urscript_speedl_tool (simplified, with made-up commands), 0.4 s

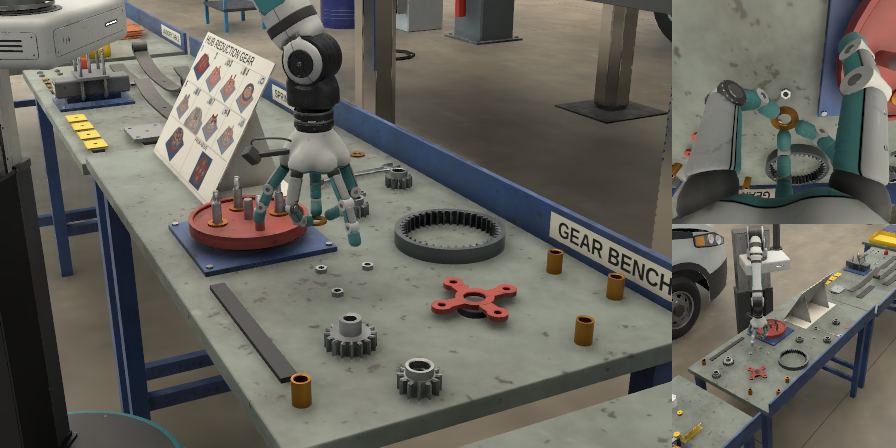R -39 494 1267, 0 100 0, 56 0 83, 28, tips 0 -22 133, 90 -29 145, 13 18 133, -13 18 133, -89 -29 145. Base. Camera 584, -1 37 93, 100 2 0

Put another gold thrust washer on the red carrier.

speedl(in_tool([0.000, -0.001, 0.000, 0.00, 0.00, 0.00]), a=5)
rq_move(234)
set_thumb([0.000, 0.000, 0.000])
set_index([0.000, 0.000, 0.000])
set_middle([0.000, 0.000, 0.000])
set_ring([0.000, 0.000, 0.000])
set_little([0.000, 0.000, 0.000])
set_base([-0.042, 0.051, -0.001])
